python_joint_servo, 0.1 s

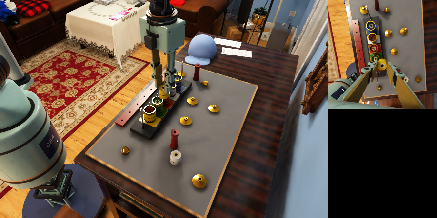R joints -6 20 122 0 37 140, 623 66 207, 2 0 -100, 72 -70 1, 37. Torso joints 186. Camera 622 -562 707, 0 70 -71, 100 0 0
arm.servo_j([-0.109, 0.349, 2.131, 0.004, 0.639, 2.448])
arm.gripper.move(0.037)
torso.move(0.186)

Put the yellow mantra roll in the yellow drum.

arm.servo_j([-0.090, 0.301, 2.187, -0.005, 0.656, 2.437])
arm.gripper.move(0.032)
